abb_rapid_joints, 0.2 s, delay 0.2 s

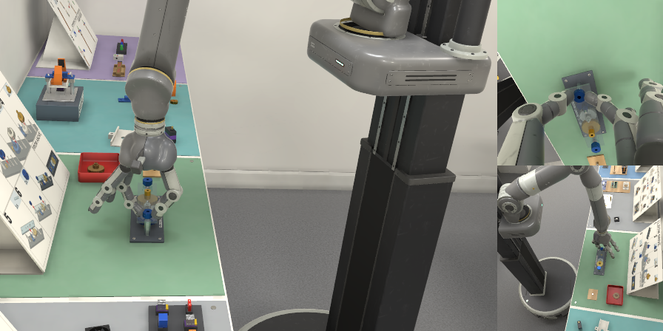R joints -3 58 -4 113 19 11 6, 509 -4 833, 0 0 -100, 87 -48 0, 16, tips 0 -22 176, 30 104 173, 0 17 178, -30 95 176. Torso joints 935. Camera 750 1143 1502, -33 -84 -43, -94 33 10
MoveAbsJ [-3.1,58.2,-4.1,112.9,18.7,11.3,5.9], vmax, fine, tool0;
g_MoveTo 15.7;
Set_thumb [0.0,-22.1,175.7];
Set_index [30.3,103.8,172.7];
Set_middle [0.0,16.9,177.5];
Set_ring [-30.3,94.5,176.4];
Set_torso [935.3];

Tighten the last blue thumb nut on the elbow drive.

MoveAbsJ [-7.0,58.6,-8.6,113.0,37.7,13.4,28.7], vmax, fine, tool0;
g_MoveTo 2.2;
Set_thumb [0.0,-22.3,174.8];
Set_index [30.3,104.2,172.8];
Set_middle [0.0,17.7,177.5];
Set_ring [-30.3,94.1,176.5];
